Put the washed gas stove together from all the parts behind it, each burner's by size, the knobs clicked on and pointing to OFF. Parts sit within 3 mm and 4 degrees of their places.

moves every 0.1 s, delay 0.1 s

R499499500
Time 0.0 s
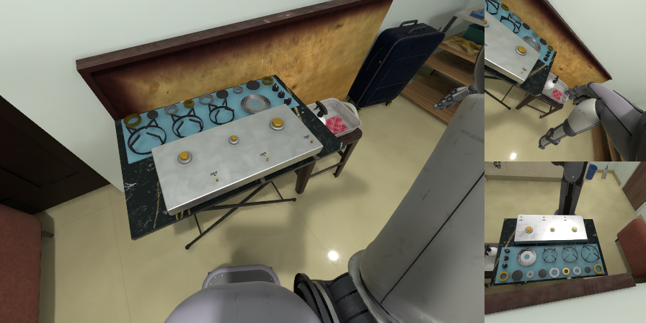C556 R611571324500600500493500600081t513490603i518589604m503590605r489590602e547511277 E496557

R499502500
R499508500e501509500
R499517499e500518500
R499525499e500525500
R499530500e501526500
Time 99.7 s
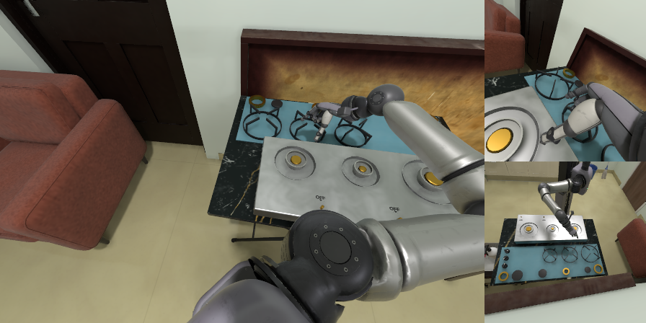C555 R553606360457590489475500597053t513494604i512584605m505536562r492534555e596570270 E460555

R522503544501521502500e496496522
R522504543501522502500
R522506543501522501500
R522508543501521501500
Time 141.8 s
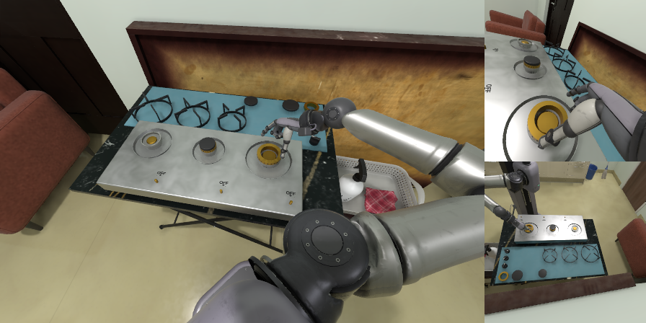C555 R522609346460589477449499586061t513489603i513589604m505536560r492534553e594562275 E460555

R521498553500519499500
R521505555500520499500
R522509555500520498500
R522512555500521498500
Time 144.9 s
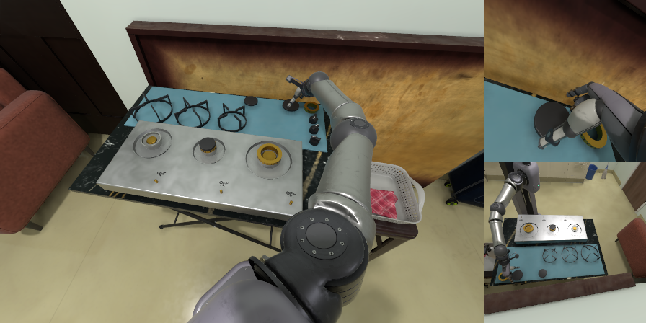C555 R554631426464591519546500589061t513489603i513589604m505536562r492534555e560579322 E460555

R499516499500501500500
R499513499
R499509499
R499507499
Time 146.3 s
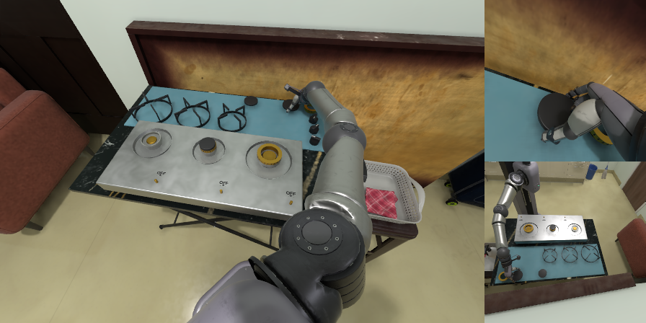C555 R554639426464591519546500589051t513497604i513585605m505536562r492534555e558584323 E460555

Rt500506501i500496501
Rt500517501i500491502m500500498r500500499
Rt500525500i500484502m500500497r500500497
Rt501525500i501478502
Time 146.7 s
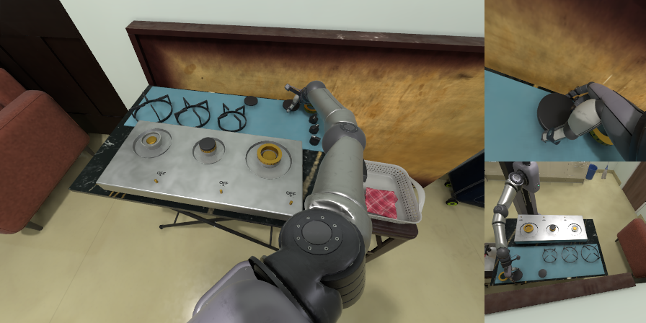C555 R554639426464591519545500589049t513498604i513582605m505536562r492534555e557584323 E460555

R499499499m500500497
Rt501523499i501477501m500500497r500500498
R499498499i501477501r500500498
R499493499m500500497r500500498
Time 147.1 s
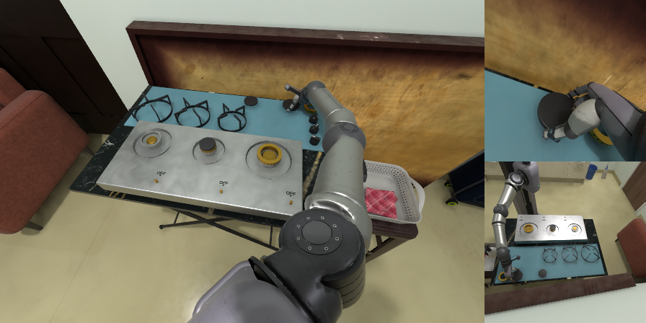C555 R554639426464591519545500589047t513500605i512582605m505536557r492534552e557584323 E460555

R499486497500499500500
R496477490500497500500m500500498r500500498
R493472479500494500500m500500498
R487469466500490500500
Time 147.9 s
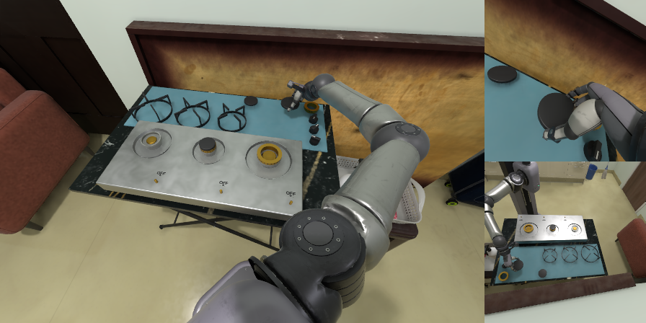C555 R548624409462592512528499596047t512500604i512582605m505537553r492535548e576572311 E460555

R477478445500482500500t502523499r500501499e523476467
R477479445499482500500
R476480444499481500500
R477481444499481501500
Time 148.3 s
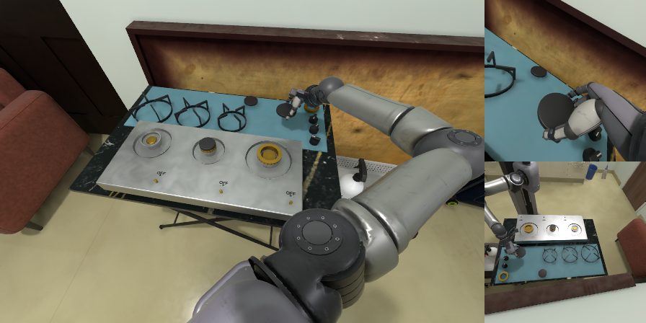C555 R540616389460592503507499600047t513500604i512582605m505537553r492536547e585563298 E460555

R477482444500481501500
R477483444500482500500
R476485444500481500500
R476487444499481500500
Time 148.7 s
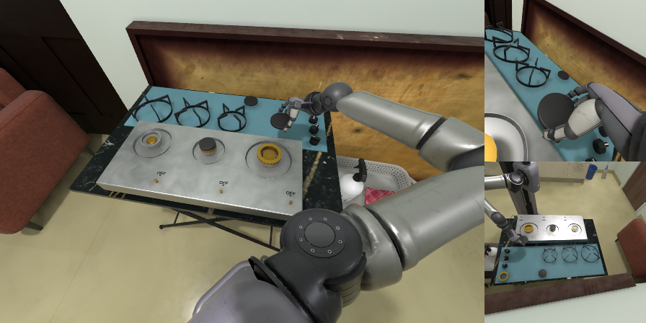C555 R532610368460592494484499599047t513500604i512582605m505537553r492536547e591558286 E460555

R476489445499481501500
R478492449500483500500
R481496456500485500500
R485502467500489500500
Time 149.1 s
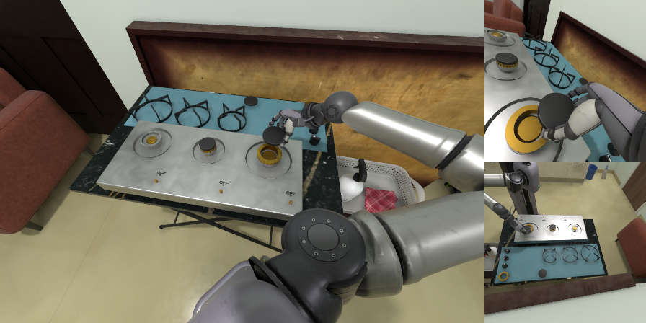C555 R524607349463592486463499593047t513500604i512582605m505537553r492536547e593558275 E460555

R490506479499492501500
R494505489
R497502496
hold
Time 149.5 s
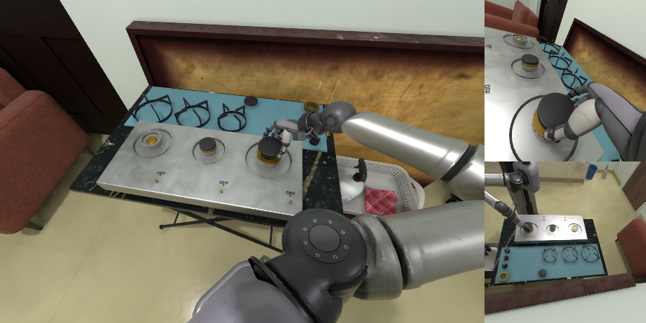C555 R521609341464591482454500589047t513500604i512582605m505537553r492536547e594558271 E460555

hold
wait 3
R499500501
hold
hold
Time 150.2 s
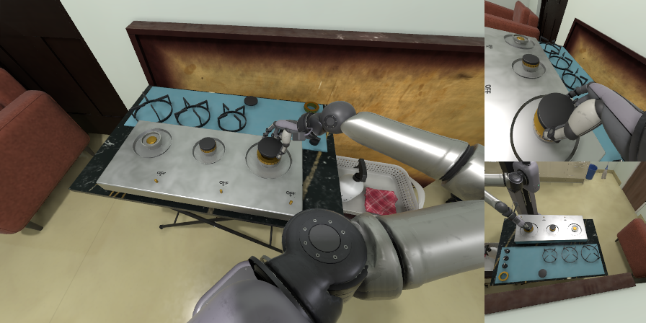C555 R521609342463591481454500589047t513500604i512582605m505537553r492536547e594558272 E460555

hold
hold
R499502499
R499505499501500500500
R499508499
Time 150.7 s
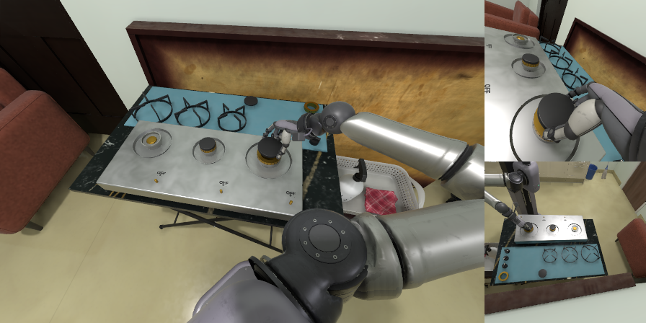C555 R521610342463591481454500589047t513500604i512582605m505537553r492536547e594558272 E460555

R499509499
R499510499
R499509500
R499507500
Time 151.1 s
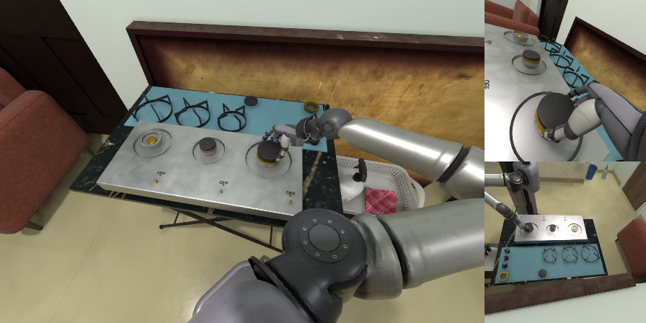C555 R521613341463591482454499589047t513500604i512582605m505537553r492536547e594558272 E460555

R499505500
hold
hold
R499500500
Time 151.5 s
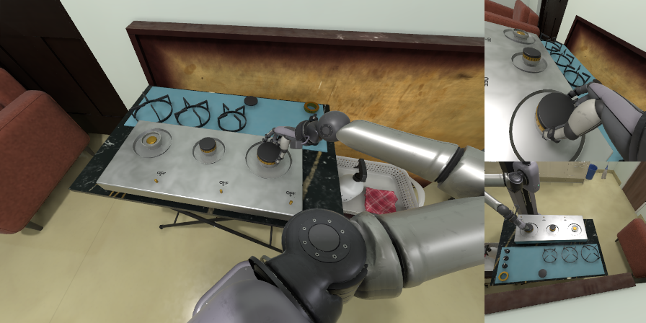C555 R521615342463591482454499589047t513500604i512582605m505537553r492536547e594559273 E460555

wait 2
Rt500512501i501489502
R499499500t499500500i500500501
Rt500498500i500501500
Rt500498500i500502500
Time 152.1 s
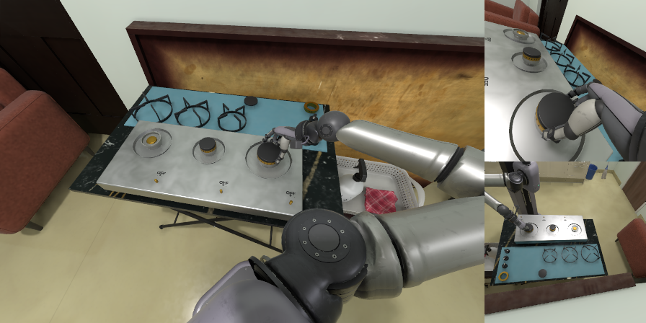C555 R521615342463591482454499589049t513499604i512583605m505537553r492536547e594559273 E460555

Rt500497500i500502499
R499498499t500492499i500506498m500499502r500499502
R499493499i500507498m500500505r500499504
R499486500t500495499i500506498m500500505r500499504
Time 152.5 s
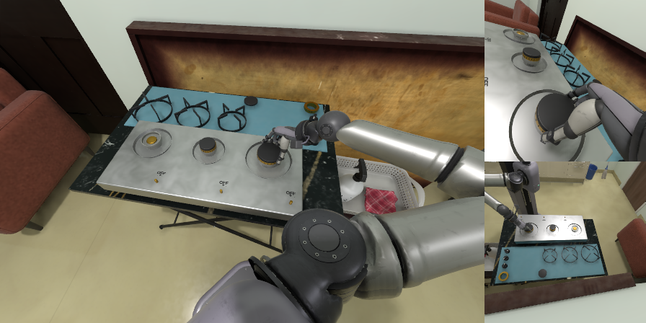C555 R521615342463591482454499589054t513494604i512584605m505537553r492536547e594559273 E460555

R502477504500502501500t500499500i500502499m500500505r500499505
R506472510500505501500m500500505r500499505
R516478523500510501500e499494500
R525489536500516501500m500500503
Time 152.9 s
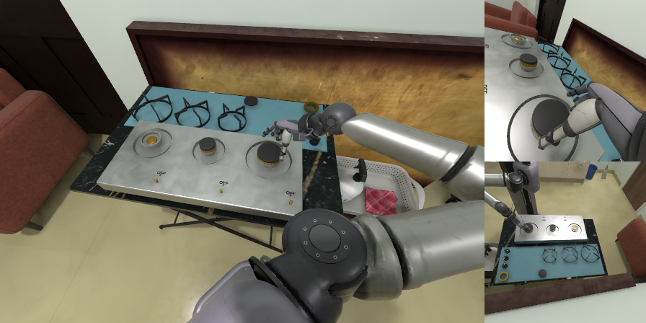C555 R522608343462591483457499590061t513489603i512589604m505537559r492534553e594558271 E460555

R531500544500519502500r500500501
R532506547500521502500
R533510546500521502500
R532511546501521502500
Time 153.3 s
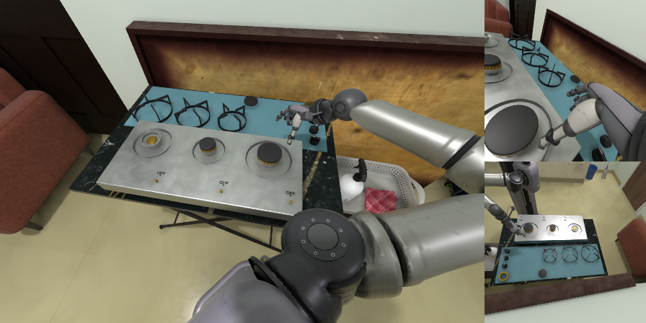C555 R532606358457590491477498597061t513489603i512589604m505537562r492534555e593557275 E460555

R533512546501521502500
R533513546501521501500
R533514547500521501500
R532515547500521501500
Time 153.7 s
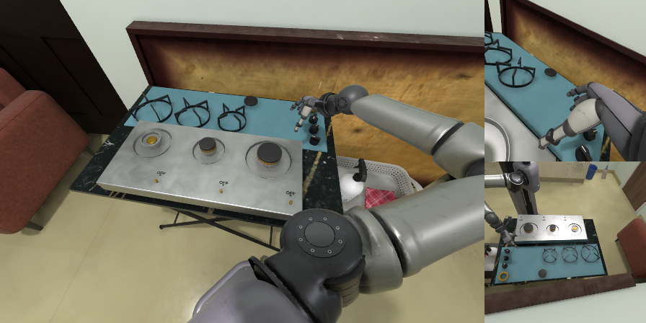C555 R544611375454589503503498600061t513489603i512589604m505537562r492534555e591557282 E460555

R532515547501522502500
R532515546501522502500
R532516546501522502500
R532516546500521501500
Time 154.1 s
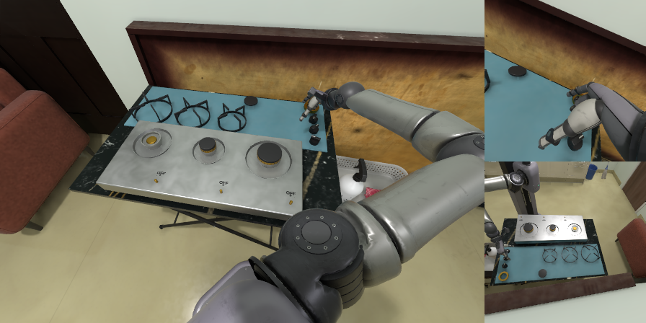C555 R556616392454588515529498596061t513489603i512589604m505537562r492534555e588560293 E460555

R532517547500521501500
R531517546501521501500
R528516542501519501500
R524513536501517501500
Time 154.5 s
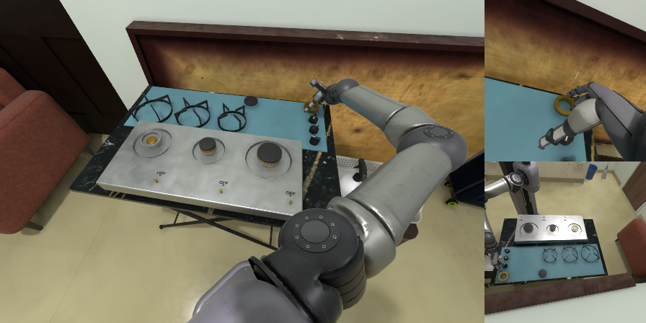C555 R568622410458587527553500585061t513489603i512589604m505537562r492534555e581567305 E460555

R519511527500513501500
R513508519500509500500
R507504510501505500500
R502501504
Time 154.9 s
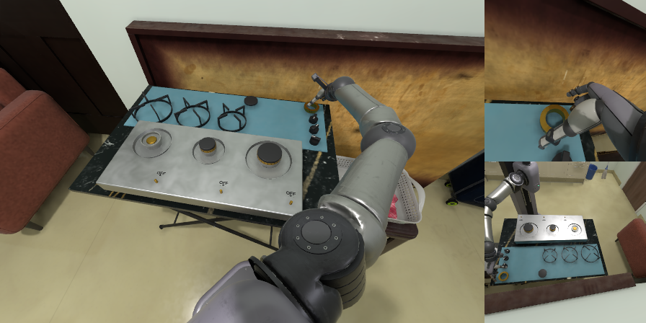C555 R576627421462586534567501575061t513489603i512589604m505537562r492534555e572575314 E460555

hold
hold
hold
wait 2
R499498498
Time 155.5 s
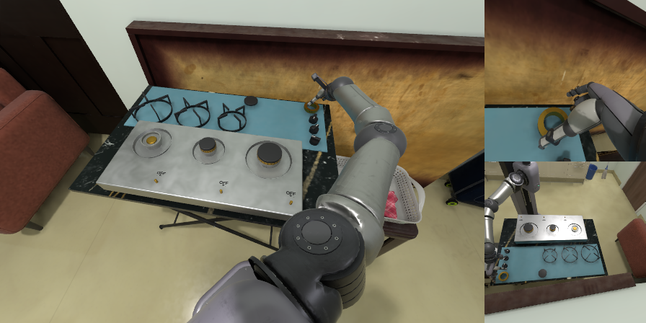C555 R577628422462586535568500573061t513489603i512589604m505537562r492534555e571576315 E460555

hold
R499499498
hold
hold
hold
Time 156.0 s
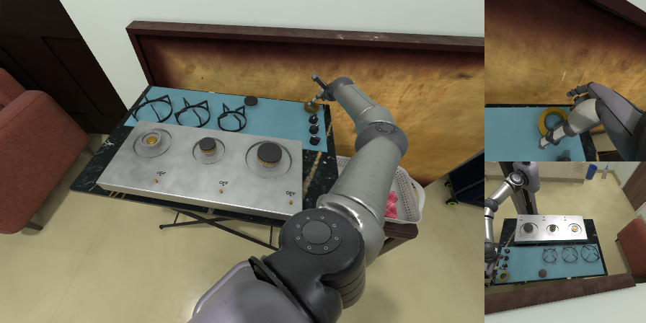C555 R577628422462586535568500573061t513489603i512589604m505537562r492534555e571576315 E460555

R499505499500501500500t500505501i500495501
R500512499
R499517499500501500500i500496501
R499518499500501500500i500499501
R499516499
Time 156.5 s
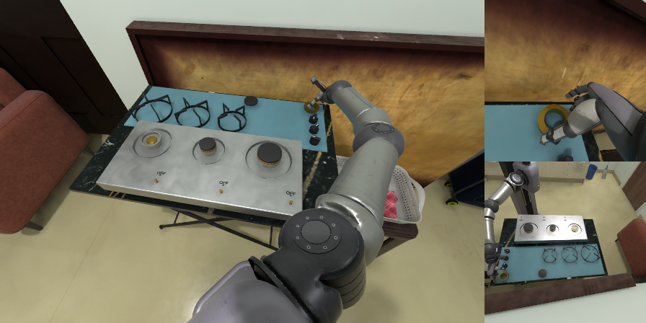C555 R577631422463586535569500573054t513494604i513584605m505537562r492534555e570577316 E460555

R500513499
R499510499
R499507499
hold
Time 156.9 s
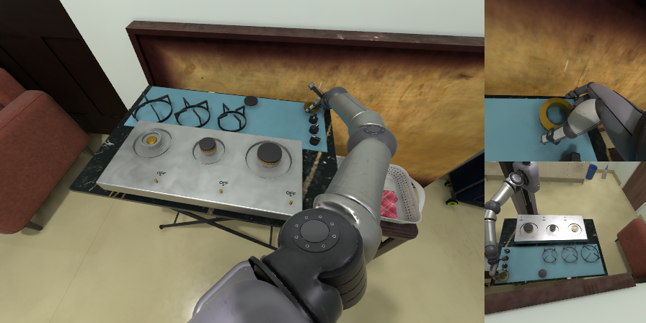C555 R577637422463586536569500572054t513494604i512584605m505537562r492534555e568579317 E460555

R499501499
hold
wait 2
Rt500506500i500496500
R499499499500499500500
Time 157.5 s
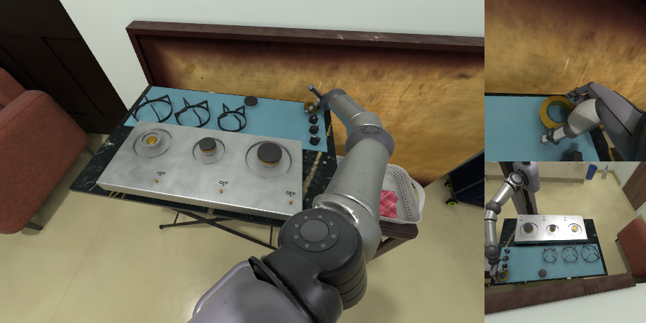C555 R577638422463586536569500572053t513494604i512584605m505537562r492534555e568580317 E460555

Rt500506500i500496500
Rt500506500i500496500
Rt500506500i500496500
R499498499t500501500i500496500
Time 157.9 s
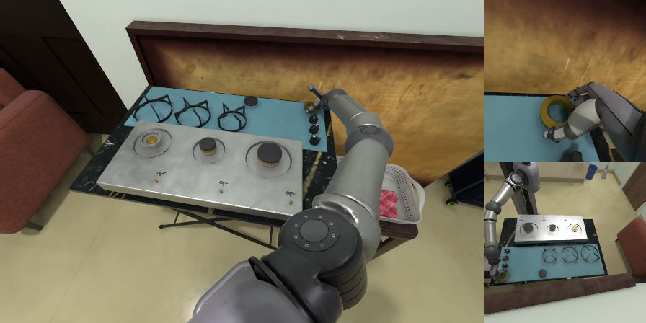C555 R577638422462586535569500573043t513501604i513578606m505537562r492534555e568580317 E460555

Rt500501500i500501500
Rt500509501i500493501m500500499
Rt501518500i501485501m500500497r500500498
Rt501523498i501479499
R499499499m500500497r500500497
R499498499t501521498m500500497
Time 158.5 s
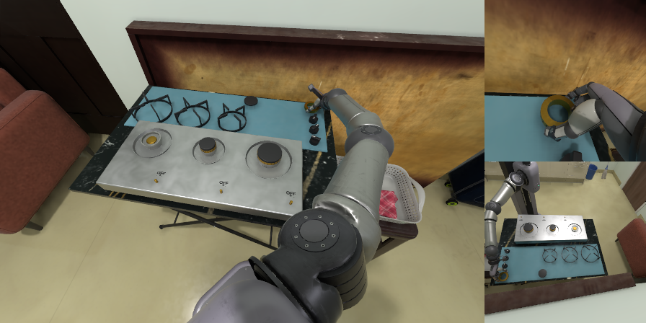C555 R577638422463586535569500573039t512504605i512576606m505537560r492534553e568580317 E460555

R499492499r500500498
R498485498500499500500i502479499m500500497r500500498
R491475495
R481468491500499500500m500500498r500500498
